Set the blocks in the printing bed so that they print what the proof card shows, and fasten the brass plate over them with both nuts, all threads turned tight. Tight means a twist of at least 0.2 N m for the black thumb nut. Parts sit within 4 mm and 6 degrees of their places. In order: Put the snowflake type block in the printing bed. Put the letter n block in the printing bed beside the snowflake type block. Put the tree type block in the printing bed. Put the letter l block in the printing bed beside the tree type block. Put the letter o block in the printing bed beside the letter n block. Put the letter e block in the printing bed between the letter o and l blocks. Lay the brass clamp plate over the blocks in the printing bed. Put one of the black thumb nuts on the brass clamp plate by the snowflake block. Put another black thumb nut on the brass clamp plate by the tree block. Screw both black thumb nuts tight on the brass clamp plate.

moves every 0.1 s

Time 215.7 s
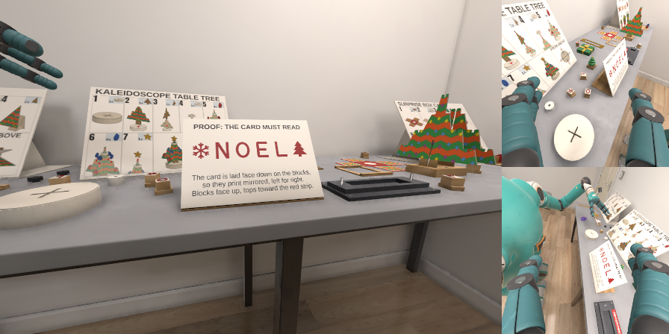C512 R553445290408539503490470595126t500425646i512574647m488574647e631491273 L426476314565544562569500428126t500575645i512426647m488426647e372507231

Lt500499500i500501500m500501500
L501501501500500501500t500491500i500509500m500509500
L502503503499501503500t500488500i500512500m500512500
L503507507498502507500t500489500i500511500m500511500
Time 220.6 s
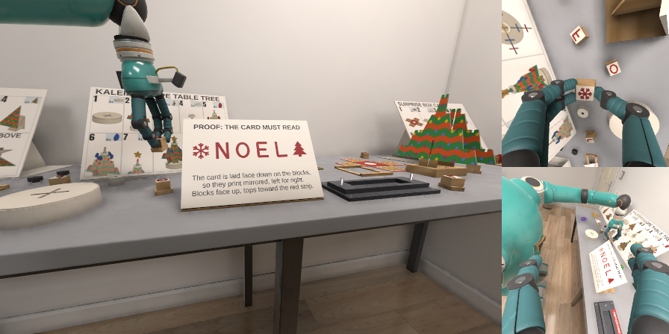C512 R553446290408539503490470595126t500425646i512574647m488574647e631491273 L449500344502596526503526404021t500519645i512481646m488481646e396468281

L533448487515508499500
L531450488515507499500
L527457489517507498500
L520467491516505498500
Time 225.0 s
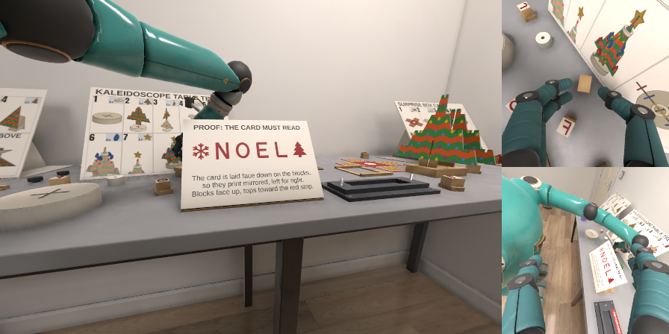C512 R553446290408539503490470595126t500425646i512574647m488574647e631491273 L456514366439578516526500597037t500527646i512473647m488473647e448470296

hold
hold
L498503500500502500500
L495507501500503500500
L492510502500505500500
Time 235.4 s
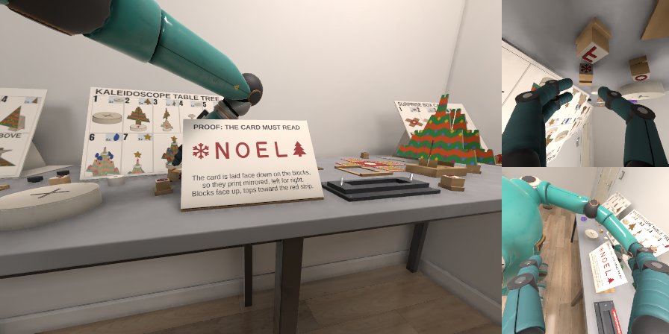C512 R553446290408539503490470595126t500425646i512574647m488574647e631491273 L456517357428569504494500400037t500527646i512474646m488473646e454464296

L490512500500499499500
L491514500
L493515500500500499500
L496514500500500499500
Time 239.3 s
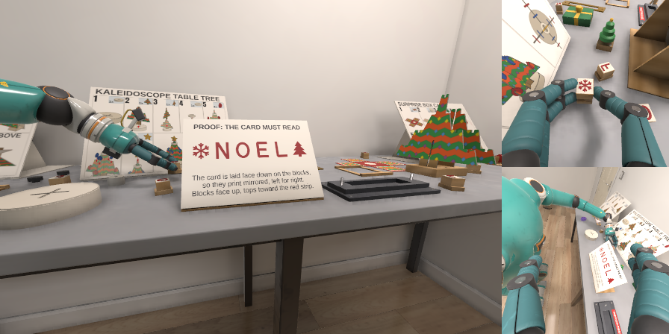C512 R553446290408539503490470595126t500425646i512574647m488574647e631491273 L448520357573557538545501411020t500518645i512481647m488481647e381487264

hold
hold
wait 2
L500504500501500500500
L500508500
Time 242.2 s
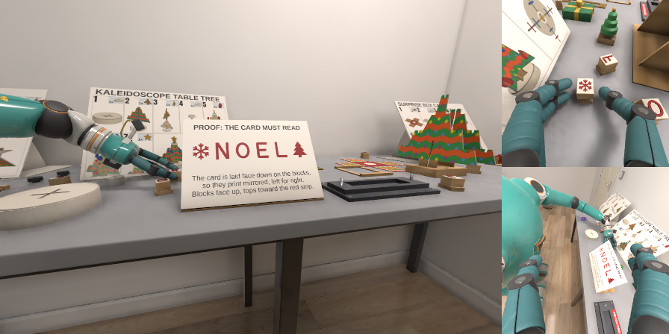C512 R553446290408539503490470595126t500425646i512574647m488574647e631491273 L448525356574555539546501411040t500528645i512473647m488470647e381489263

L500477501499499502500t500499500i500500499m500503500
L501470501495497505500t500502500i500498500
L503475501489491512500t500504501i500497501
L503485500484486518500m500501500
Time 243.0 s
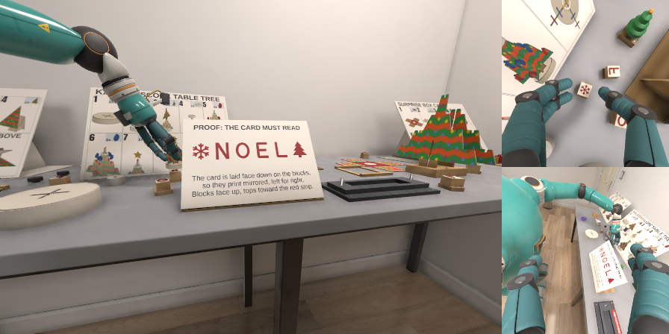C512 R553446290408539503490470595126t500425646i512574647m488574647e631491273 L449513357532588534576498435038t500528645i512473647m488473647e389463274

L503497502487465509500
L503498501488461503500
L502500501486459499500e524489515
L503501502485459497500
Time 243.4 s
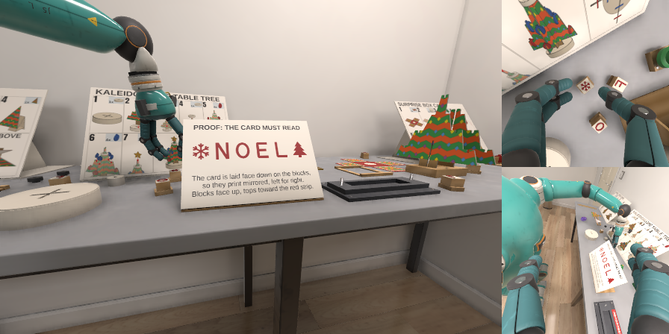C512 R553446290408539503490470595126t500425646i512574647m488574647e631491273 L449512357510596528598496479038t500528645i512473647m488473647e399457282

L503502502484462498500
L502503502484467500500
L502502502487476502500
L501501501490484502500
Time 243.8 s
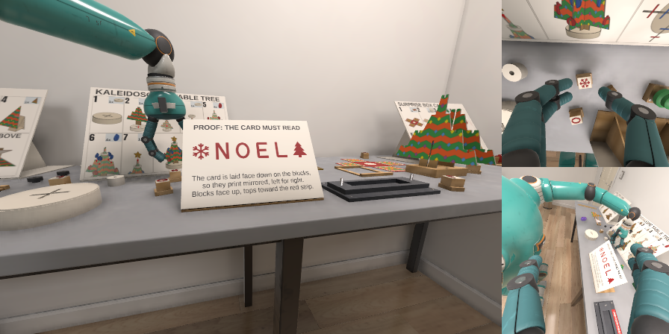C512 R553446290408539503490470595126t500425646i512574647m488574647e631491273 L450513357501600506593497536038t500528645i512473647m488473647e412456289

L500501501494490501500
L500501501497495501500
hold
hold
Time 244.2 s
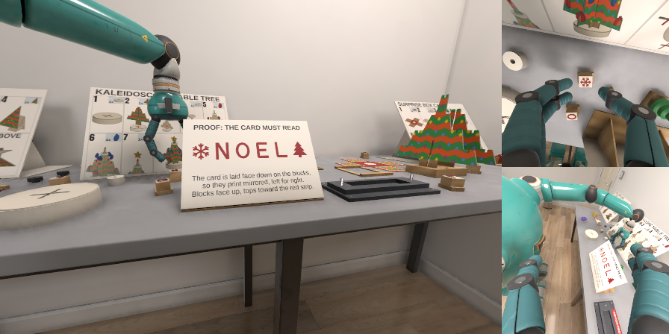C512 R553446290408539503490470595126t500425646i512574647m488574647e631491273 L450514358500600500589500545038t500528645i512473647m488473647e417457291

hold
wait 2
L500504500501498500500t500498500i500502500m500502500
L501510500501497500500t500495499i500504499m500504499
L501516500501497500500t500498500i500501500m500501500
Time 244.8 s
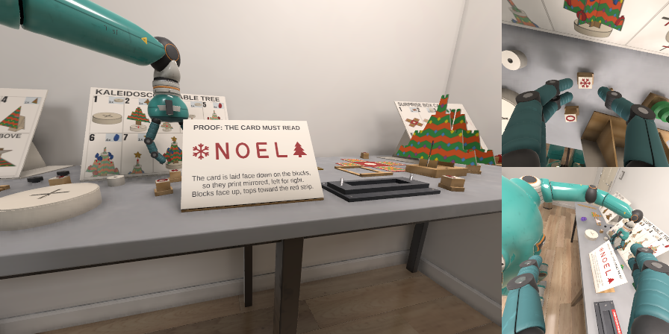C512 R553446290408539503490470595126t500425646i512574647m488574647e631491273 L450515358500600501589500546037t500527645i512474647m488473647e416458291

L500520500t500501500
L499518500
L500514500t500497500i500503500m500503500
L501508500i500505500m500505500
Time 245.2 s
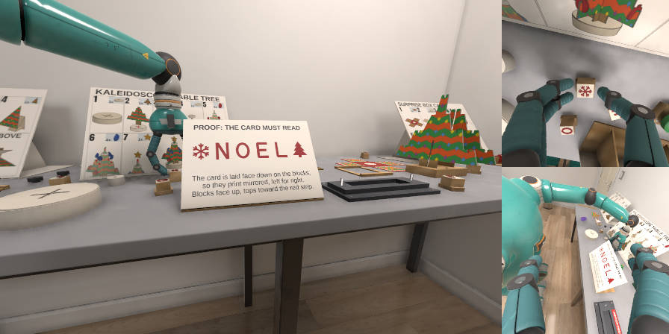C512 R553446290408539503490470595126t500425646i512574647m488574647e631491273 L450523358500600501588500548034t500526645i512475646m488475646e415461291

L501504500
Lt500496500i500504500m500504500
Lt500499500i500501500m500501500
Lt500497499i500502499m500502499
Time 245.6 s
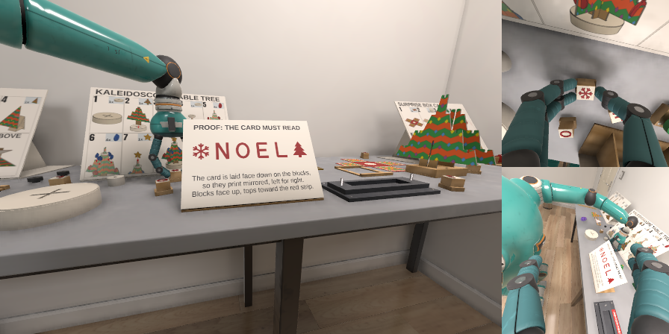C512 R553446290408539503490470595126t500425646i512574647m488574647e631491273 L450524358500600501588500548025t500522645i512480646m488479646e415462291

Lt500494498i500505499m500505499
L499499500t500490497i500508498m500508498
L499494500
L500487500t500491497i500508498m500507498
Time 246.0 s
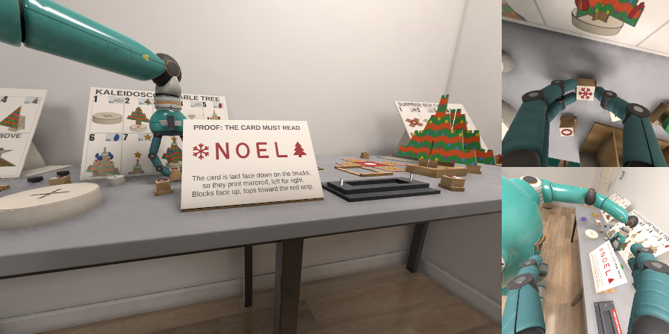C512 R553446290408539503490470595126t500425646i512574647m488574647e631491273 L450522358500600501588500548022t500520645i512481646m488481646e415461291

L501475500504504500500m500508498
L500466499508509500500
L499466498516520502500
L499468498522531504500
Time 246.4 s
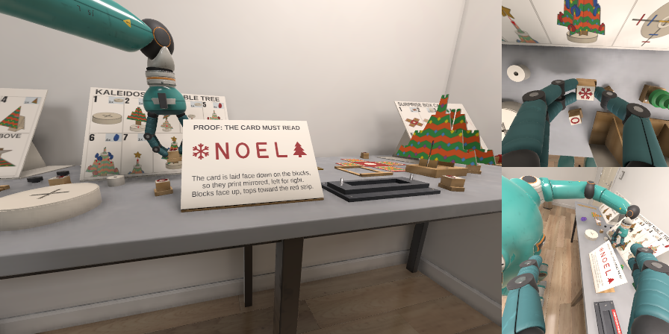C512 R553446290408539503490470595126t500425646i512574647m488574647e631491273 L450509358500598519596495526021t500520645i512482646m488481646e409454287

L500468498520539507500
L500466499517542511500e480482483
L501468499518538514500
L500473498519531514500
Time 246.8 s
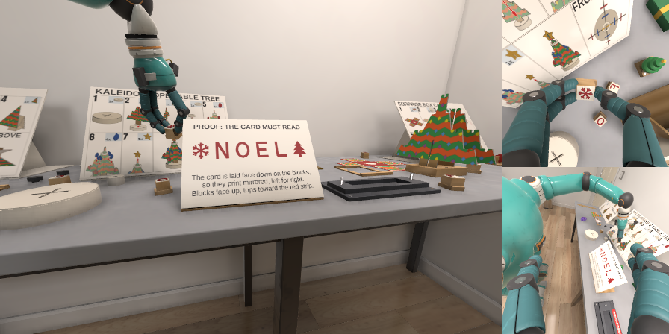C512 R553445290408539503490470595126t500425646i512574647m488574647e631491273 L450494357501589546594514470021t500520645i512482646m488481646e398447278

L500481498517522511500
L500488499513515507500
L500494500508508504500
L500497500504504502500
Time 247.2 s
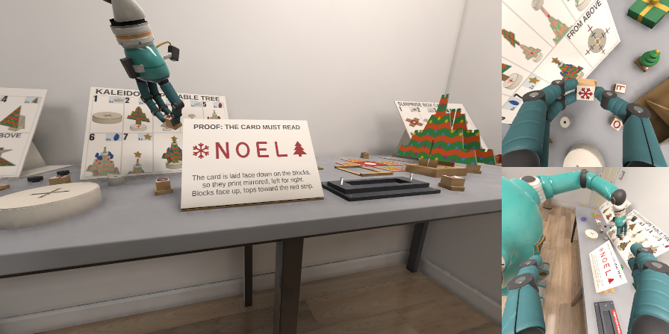C512 R553445290408539503490470595126t500425646i512574647m488574647e631491273 L450489357503580560585530456021t500520645i512482646m488481646e392445273

hold
hold
hold
B500499502
B501495508
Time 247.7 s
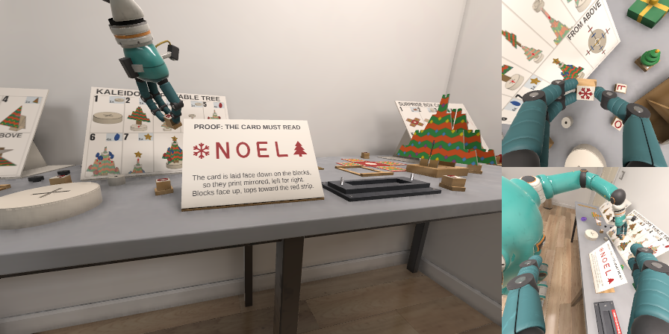C512 R553445290408539503490470595126t500425646i512574647m488574647e632491273 L450489357503580560584530456021t500520645i512482646m488481646e392445273

B502489517
L501500501 B503483527
B504478535
B505473542
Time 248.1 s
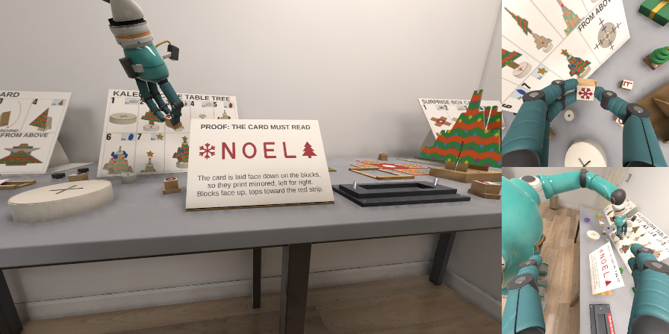C512 R553445290408540503490470595126t500425646i512574647m488574647e632491273 L450489357503580560585530456021t500520645i512482646m488481646e392445273

B506470547
B507467551
B507465554
B508465556
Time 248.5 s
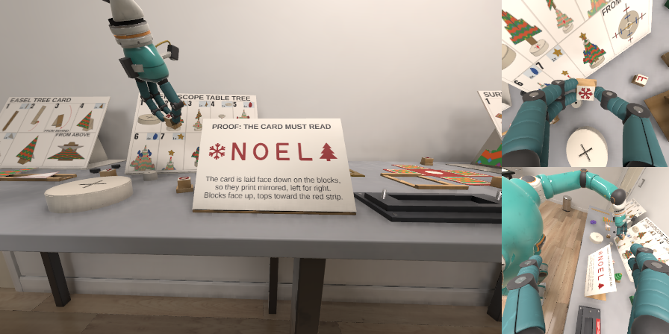C512 R553445290408540503490470595126t500425646i512574647m488574647e631491270 L450489357503580560584530456021t500520645i512482646m488481646e391445275

B508465556
B507466554
B506468550
B506471546
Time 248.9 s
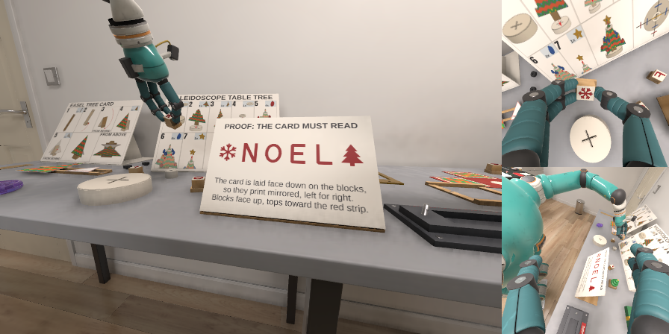C512 R553446290408539503490470595126t500425646i512574647m488574647e631491273 L450489357503580560584530456021t500520645i512482646m488481646e392445273

B505475540
B504480533
B503485525
B502490516
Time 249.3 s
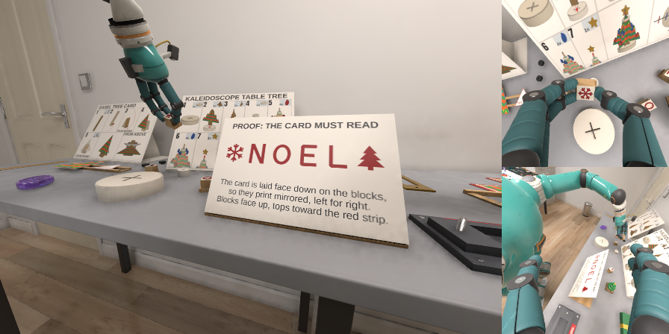C512 R553446290408539503490470595126t500425646i512574647m488574647e631491272 L450489357503580560584530456021t500520645i512482646m488481646e392445273

hold
hold
hold
hold
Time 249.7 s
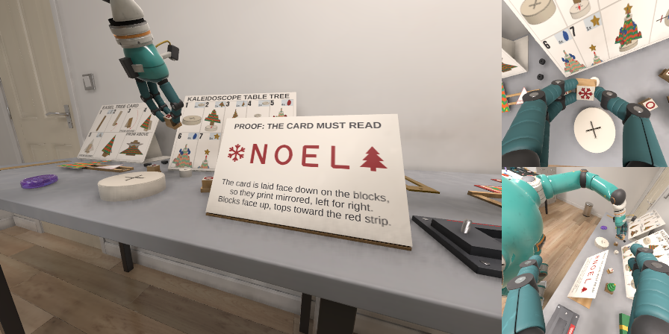C512 R553445290408539503490470595126t500425646i512574647m488574647e632491273 L450489357503580560585530456021t500520645i512482646m488481646e392445273

hold
R498502507497500500500t500503500i500497500m500497500
R494503516493500500500t500512500i500489500m500489500
R489506529487500500500i500488500m500488500
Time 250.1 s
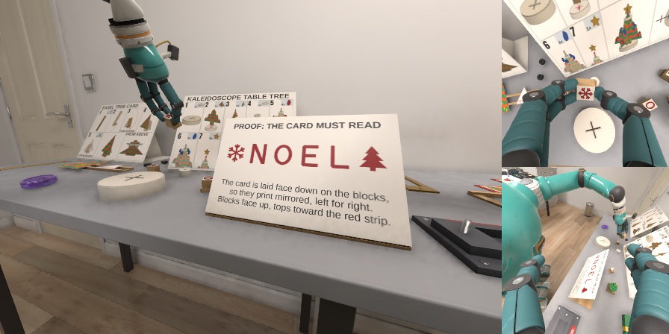C512 R551446295408540500490477597117t500432646i512567647m488567647e632490274 L450489357503580560585530456021t500520645i512482646m488481646e392445273

R485509541482501499500t500510499i500489499m500489499
R482513549479502498500t500507499i500490499m500490499
R482516552479504497500t500506500i500489500m500489500
R484518545482505495500t500506500i500488500m500488500e500463505
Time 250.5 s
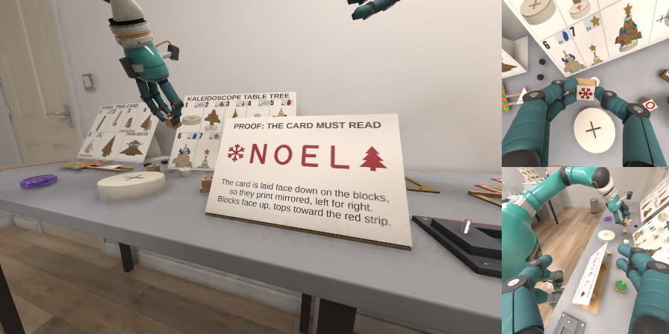C512 R544452313409541490492505600097t500441645i512555646m488555646e632479277 L450489357503580560585530456021t500520645i512482646m488481646e392445273

R487518537485505495500t500506500i500487500m500487500e500460502
R489517534487506495500t500507500i500488500m500488500e495466507
R490521536487508494500t500508500i500488500m500488500e489489519
R490524538486509492500t500509500i500488500m500488500e484505528
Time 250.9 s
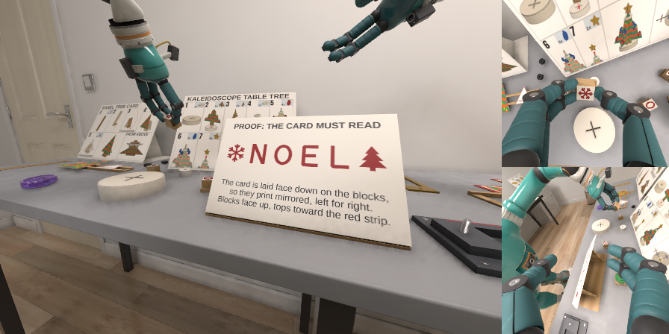C512 R539462330413548488503529596072t500450646i512539647m488539647e629467281 L450489357503580560585530456021t500520645i512482646m488481646e392445273

R490528539486510490500t500509500i500488500m500488500e480508532
R493534540485512487500t500509500i500490500m500490500
R497537541485514485500t500509500i500495500m500495500
R502539541487515484500t500512500i500496500m500496500
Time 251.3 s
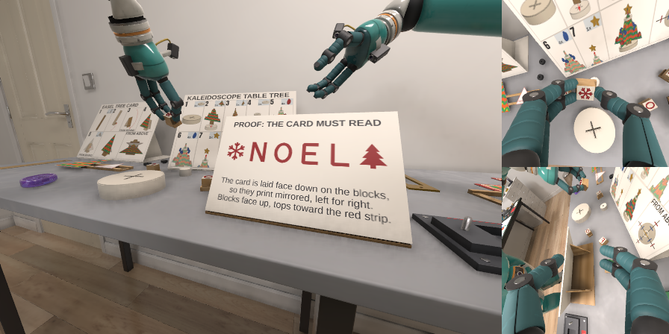C512 R536474346421560490523545586053t500459646i512529647m488529647e620470295 L450488358503580560585530456021t500520645i512482646m488481646e392445273

R508540539489516483500t500512500
R513540537489518482500t500502500i500497500m500497500
R519537534491519482500t500507498i500492498m500492498
R526534532492520481500t500502500i500499500m500499500
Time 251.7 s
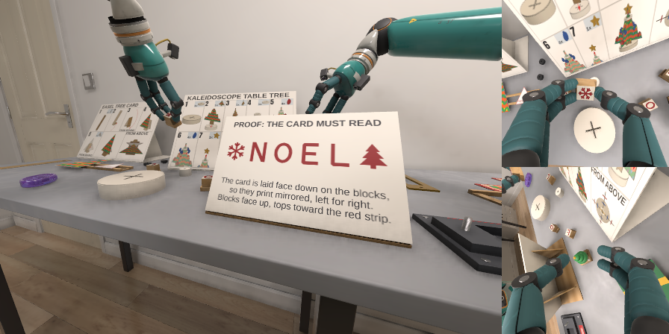C512 R542492362437578496555548568041t500468645i512526646m488526646e612471302 L450488358503580560585530456021t500520645i512482646m488481646e392445273

R532530530494520480500t500510498i500495499m500495499
R537526528495520480500t500501501i500504501m500504501
R541523526497520480500
R544519524499520480500t500498501
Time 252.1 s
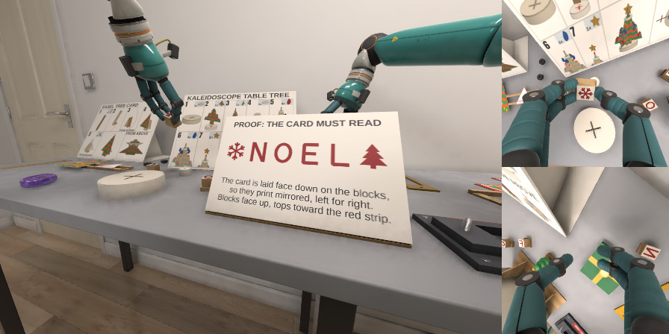C512 R561505376467594506587528540037t500472645i512526646m488526646e608469305 L450488358503580560585530456021t500520645i512482646m488481646e392445273

R545517522500520481500
R543515520501519483500
R537512517502516485500
R528508512502511489500
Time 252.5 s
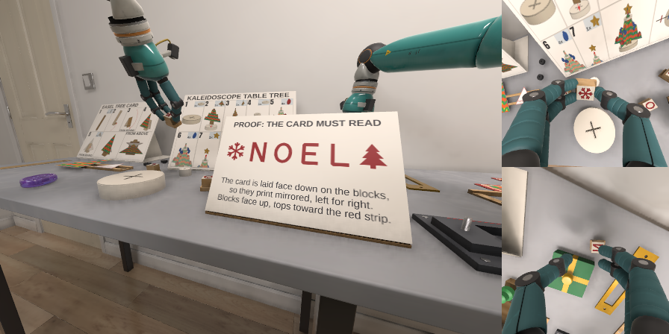C512 R579511384492599512599506516038t500472645i512527647m488527647e606468307 L450488358503580560584530456021t500520645i512482646m488481646e392445273

R519506508502508493500
R511504505501505496500
R504502502
hold
R500500500
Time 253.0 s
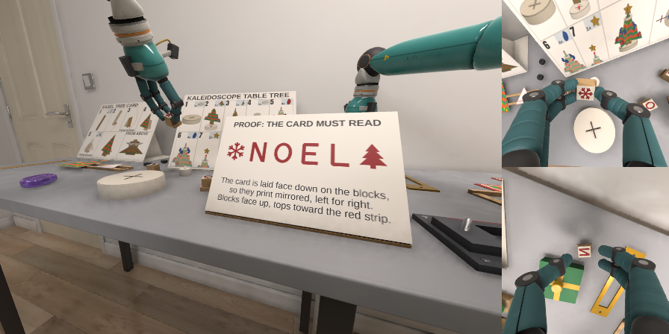C512 R583513386498599514599501510038t500472645i512527647m488527647e605468308 L450488358503580560585530456021t500520645i512482646m488481646e392445273

hold
Lt500492498i500508497m500508497
hold
hold
R499505499500500499500t500501500i500499500m500499500
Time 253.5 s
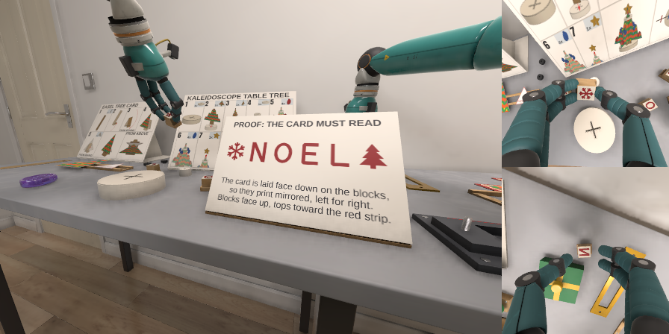C512 R583513386498599514599501510038t500472645i512527647m488527647e605468308 L450488358503580560585530456022t500521645i512482646m488482646e392445273

R498512498
R498519498
R499523498
R499521499
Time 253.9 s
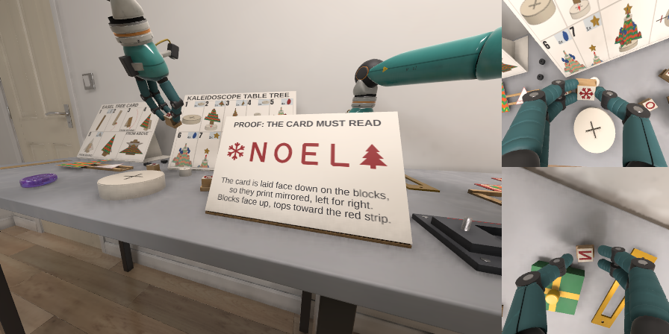C512 R582521385499599514599500510036t500473645i512526647m488526647e606471307 L450488358503580560585530456022t500521645i512482646m488482646e392445273

R500516500t500504500i500496500m500496500
R500510500t500505500i500495500m500495500
R500505499t500505500i500495500m500495500
Rt500505500i500495500m500495500
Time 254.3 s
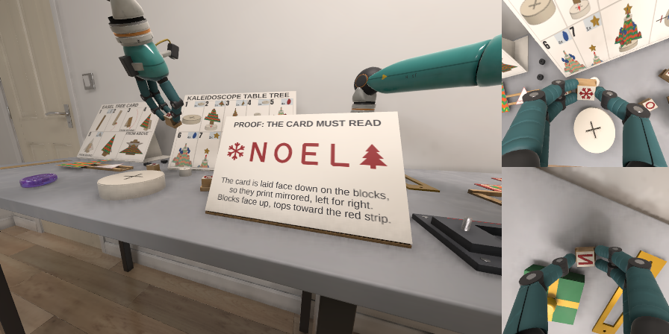C512 R582525385499599514599500510027t500478645i512522647m488522647e607473306 L450488358503580560585530456022t500521645i512482646m488482646e392445273

R500500500t500502500i500499500m500499500
Rt500505498i500496499m500496499
R500500500500500499500t500509497i500493498m500493498
R500500500t500510496i500491497m500492497
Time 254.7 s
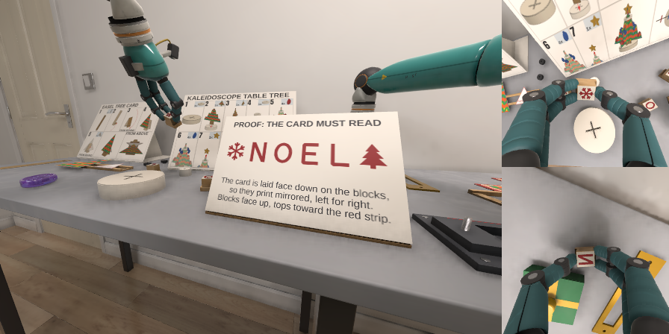C512 R582525385499599514599499510023t500480645i512520646m488520646e607473306 L450488358503580560585530456022t500521645i512482646m488482646e392445273

R499500500500500500500t500510497m500492498
R500500500
Rm500492498
R500497500
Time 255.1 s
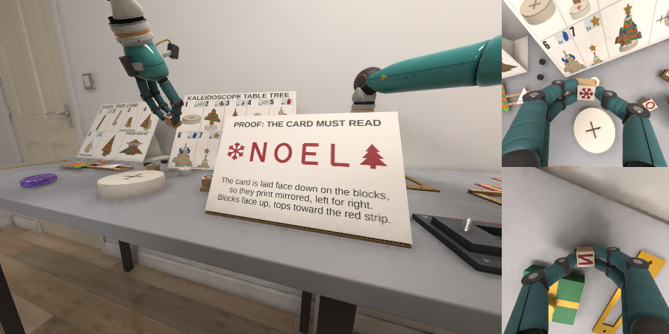C512 R582525385499599514599499510021t500481645i512519646m488519646e607473307 L450488358503580560585530456022t500521645i512482646m488482646e392445273

R500491500
R498481499501499500500
R494470498503497499500
R483464494507491498500
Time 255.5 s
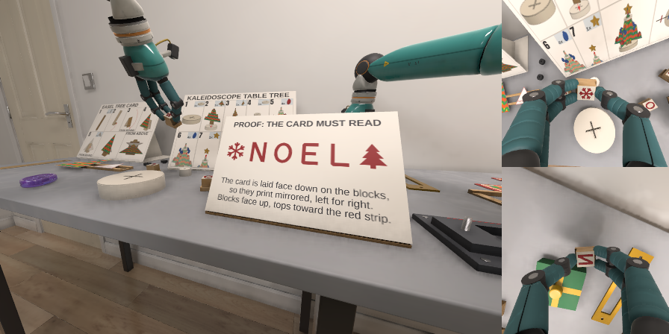C512 R580515385500599517599498514021t500481645i512519646m488519646e607469306 L450488358503580560584530456022t500521645i512482646m488482646e392445273

R469465489513483496500
R459465485515478494500e511484490
R454466484513477494500
R453466485510476494500
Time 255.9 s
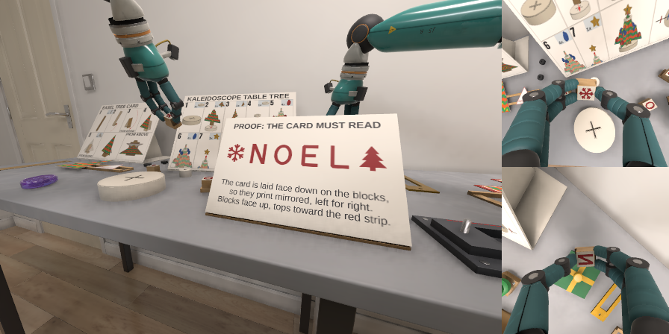C512 R562500379499593537589484543021t500481645i512519646m488519646e611464303 L450489357503580560585530456022t500521645i512482646m488482646e392445273

R454466486507476494500
R454465486506476494500
R454465486508476494500
R456467486510477494500 Lt500490497i500506498m500506498
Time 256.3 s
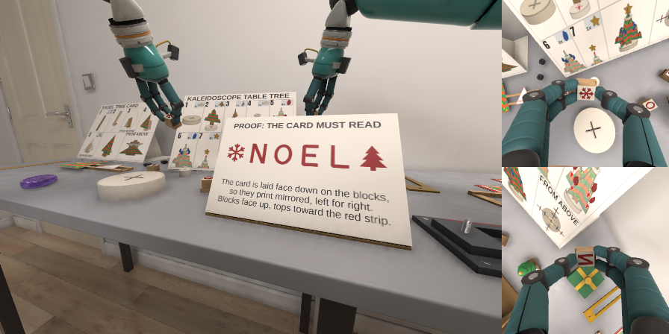C512 R542485373492588546566470569021t500481645i512519646m488519646e606460307 L450489357503580560585530456022t500521645i512482646m488482646e392445273

R459469486511479494500
R465474489510483495500
R474481492509487497500
R484488494506492498500
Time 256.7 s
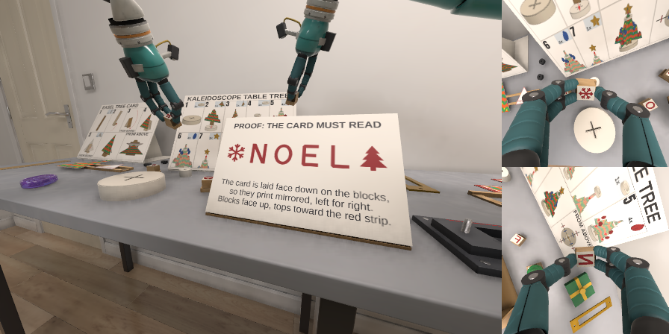C512 R528475368486582556546455577021t500481645i512519646m488519646e600457310 L450489357503580560585530456021t500520645i512482646m488482646e392445273

R492493497503496499500
R496497499502498500500
R498499500501499500500
hold
hold
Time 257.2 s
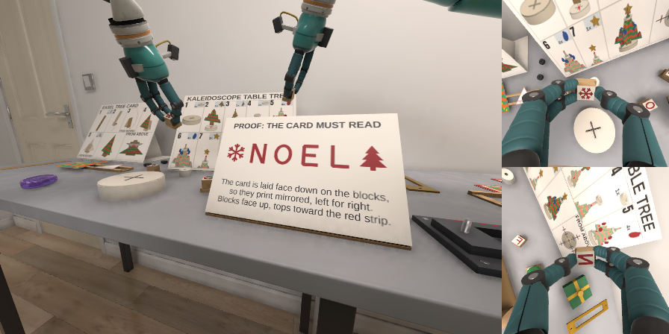C512 R527473368485580557544453577021t500481645i512519646m488519646e599457310 L450489357503580560584530456021t500520645i512482646m488482646e392445273

hold
B499499497
B495495489
B490488478
B484482467
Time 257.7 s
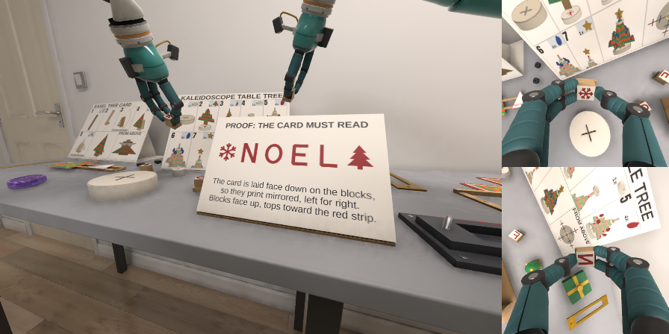C512 R527474368485581557543453577021t500481645i512519646m488519646e600457310 L450489357504580560585530456021t500520645i512482646m488482646e393445273

B479477457
B476473449
B473469442
B471468438
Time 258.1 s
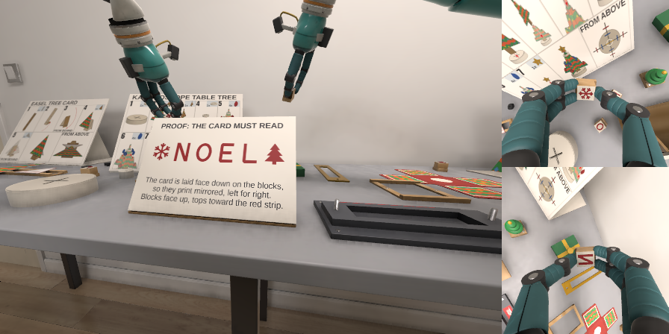C512 R527473368485581557544453577021t500481645i512519646m488519646e604457307 L450489357503580560585530456021t500520645i512482646m488482646e396445275

B469467436
B469467436
B471469439
B473471444
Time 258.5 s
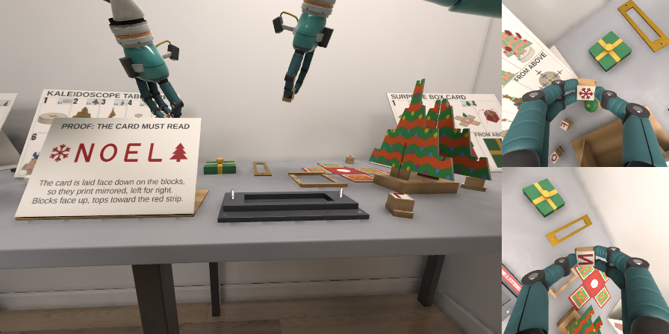C512 R527474368485580557544453577021t500481645i512519646m488519646e599457310 L450489357503580560584530456021t500520645i512482646m488482646e392445273

B477474451
B481478459
B486484469
B491490480
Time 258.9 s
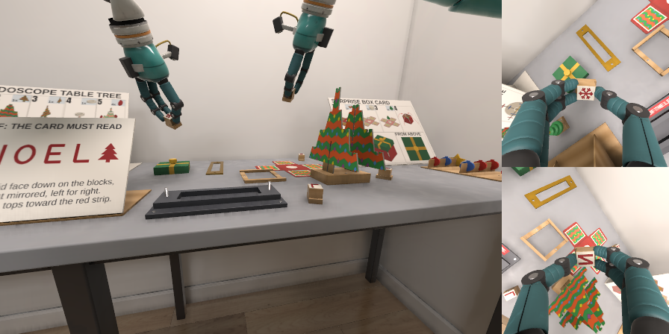C512 R527474368485580557544453577021t500481645i512519646m488519646e599457310 L450489357503580560584530456021t500520645i512482646m488482646e392445273

B496496491
hold
hold
hold
